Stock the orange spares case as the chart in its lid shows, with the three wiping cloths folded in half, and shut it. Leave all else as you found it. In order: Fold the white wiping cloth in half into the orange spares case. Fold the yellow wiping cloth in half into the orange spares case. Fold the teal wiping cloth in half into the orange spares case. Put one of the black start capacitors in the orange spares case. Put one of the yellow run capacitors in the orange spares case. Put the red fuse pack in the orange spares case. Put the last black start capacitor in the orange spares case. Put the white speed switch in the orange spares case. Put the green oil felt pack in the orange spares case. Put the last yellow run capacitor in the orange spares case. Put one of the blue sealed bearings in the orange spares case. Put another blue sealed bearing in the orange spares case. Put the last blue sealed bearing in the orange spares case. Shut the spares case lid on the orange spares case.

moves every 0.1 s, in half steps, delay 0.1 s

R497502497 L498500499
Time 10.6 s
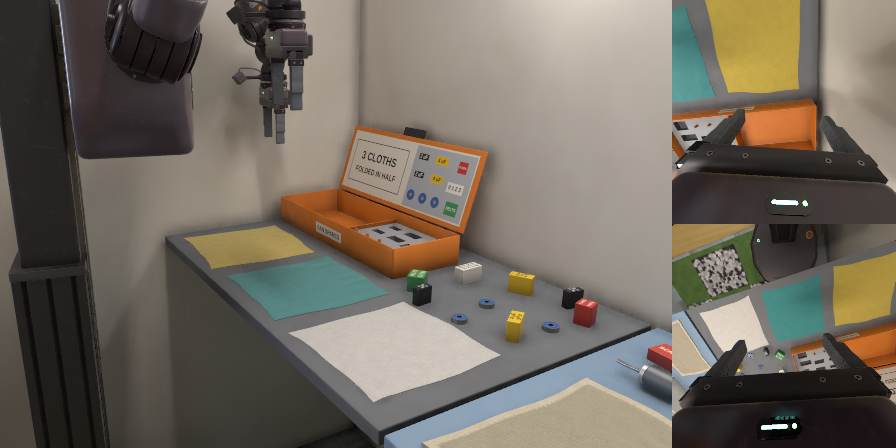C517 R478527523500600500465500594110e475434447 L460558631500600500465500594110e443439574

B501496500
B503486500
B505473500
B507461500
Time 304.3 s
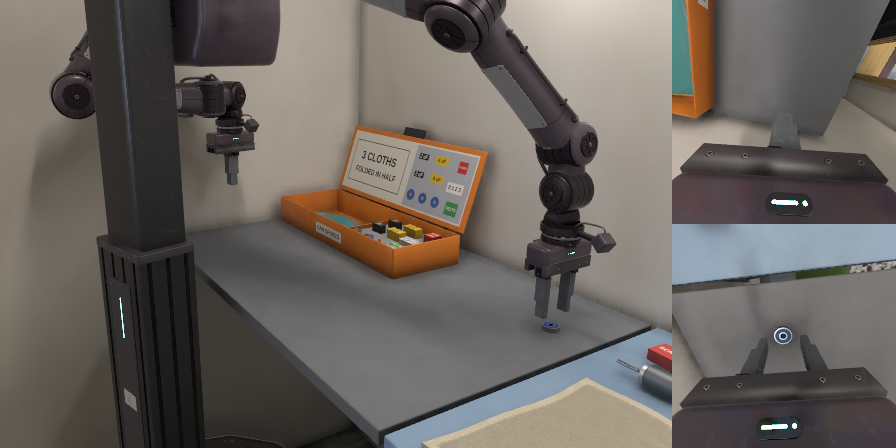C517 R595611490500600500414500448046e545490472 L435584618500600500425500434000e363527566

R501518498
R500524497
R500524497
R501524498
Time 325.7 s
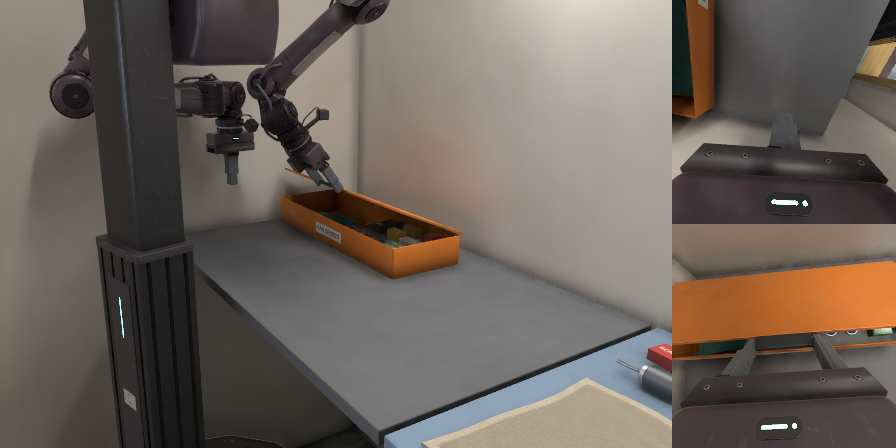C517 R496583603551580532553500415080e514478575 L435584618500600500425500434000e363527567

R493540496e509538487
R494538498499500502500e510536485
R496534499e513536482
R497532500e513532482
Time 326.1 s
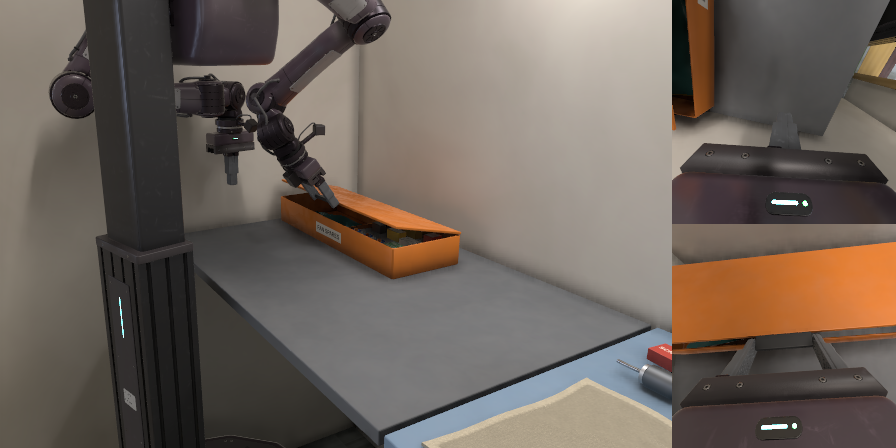C517 R494591602550581531553500415080e514488572 L435584618500600500425500434000e363527567

R500528500499500502500e510522485
R500522500e508512491
R502518501e507510492
R502518501499500502500e508510491
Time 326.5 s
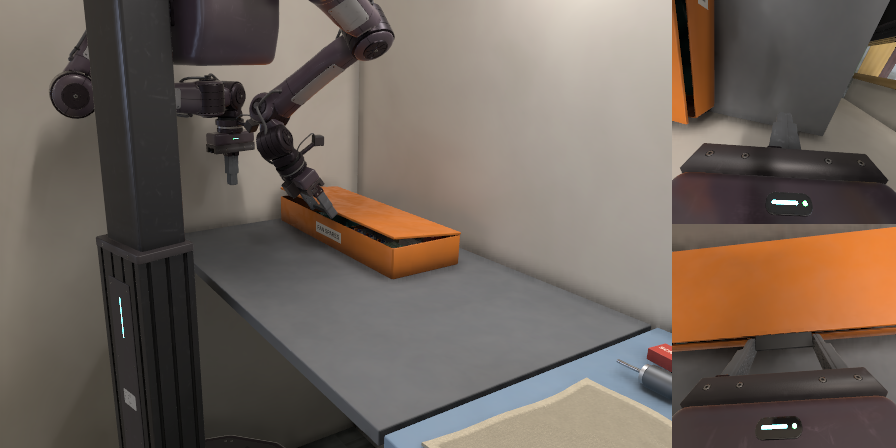C517 R493597601550581531553500415080e516496569 L435584618500600500425500434000e363527566

R502516501e509506492
R502512501e507506492
R502510501e508506494
R502510501e508504494
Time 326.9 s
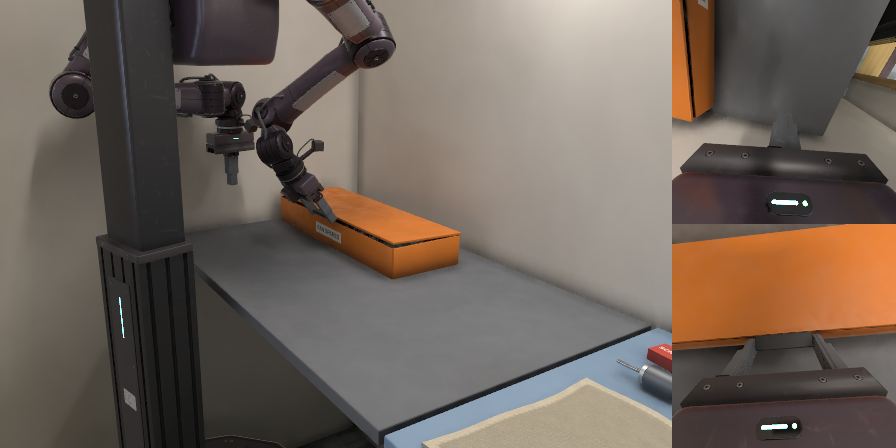C517 R493600601550581531553500415080e517499566 L435584618500600500425500434000e363527566

R502512501e509504492
R502512501e508504494
R502512501
R503510503
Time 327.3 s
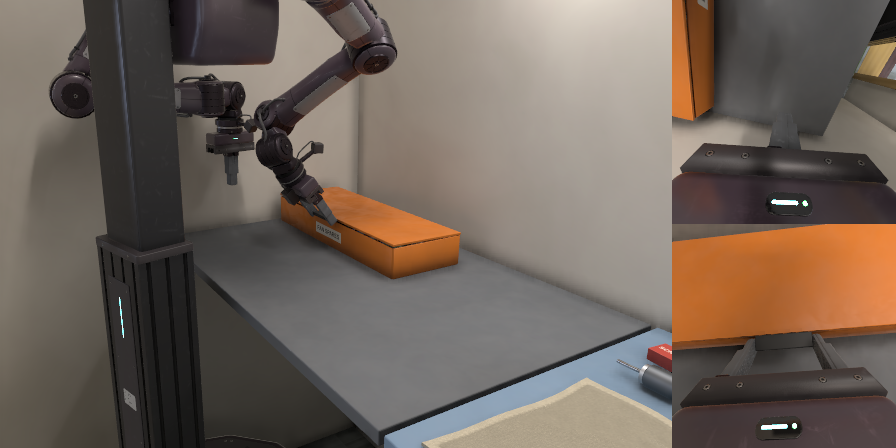C517 R493601601550581531553500415080e518503564 L435584618500600500425500434000e363527567

R503508503
R503508503
R503508503500500503500
hold
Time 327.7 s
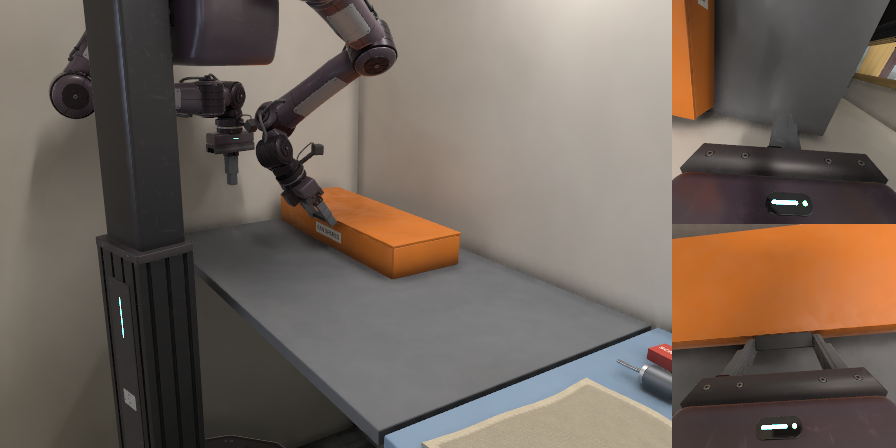C517 R493602601550581531553500415080e518503564 L435584618500600500425500434000e363527567

hold
hold
R502508501e516516479
Re525540453
Re523546446
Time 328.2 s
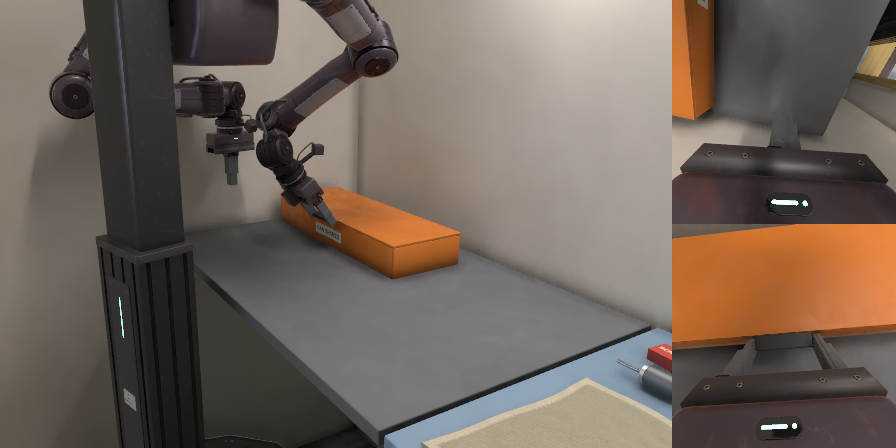C517 R493602601549581531553500415080e519505561 L435584618500600500425500434000e363527567

Re519544445
Re516538445
Re512532447
Re508528451
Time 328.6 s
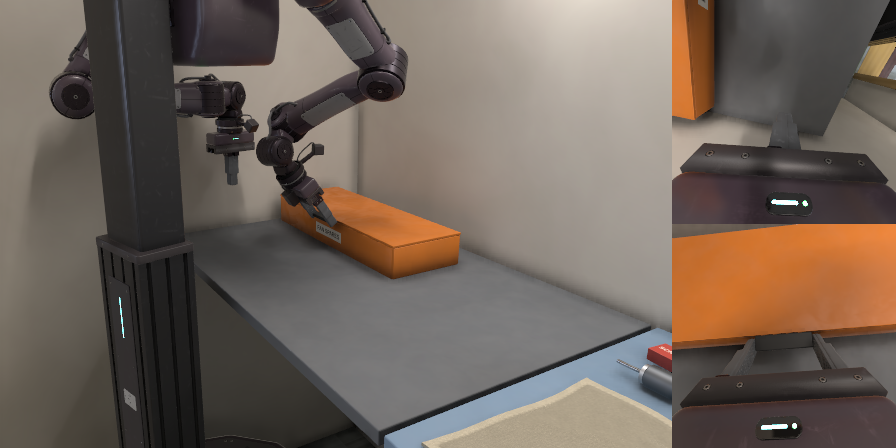C517 R493602601549581531553500415080e523515548 L435584618500600500425500434000e363527566

Re507524456
R502508501500500503530e506520460
R500504500500500500500e500514473
R497502500
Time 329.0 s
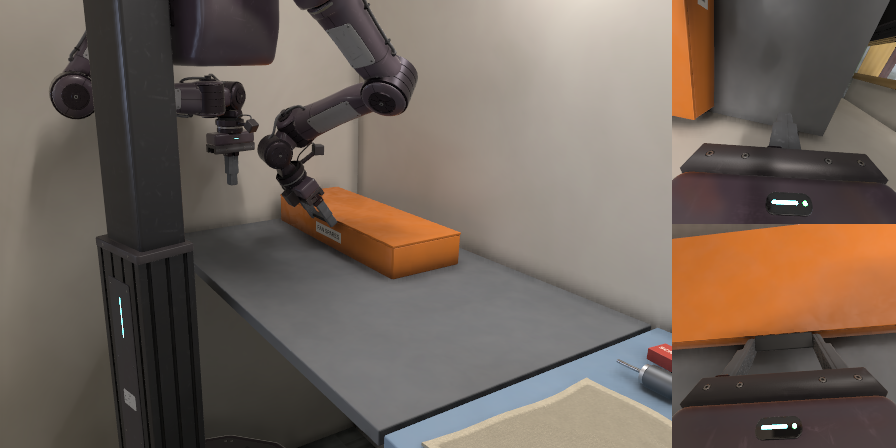C517 R493602601549581531553500415080e526520538 L435584618500600500425500434000e363527566

hold
hold
R501502493
R501500493
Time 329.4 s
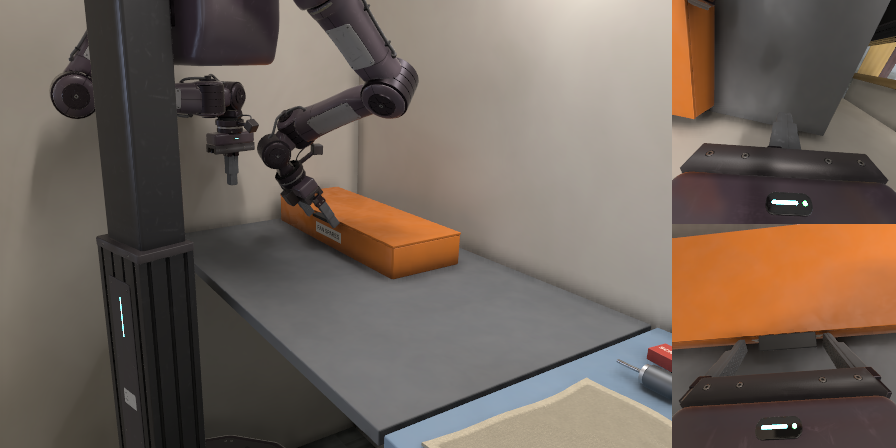C517 R492602602549581531553500415110e526521537 L435584619500600500425500434000e363527567

R492488488
R480472483
R476454473500504500500
R479442463499508504500
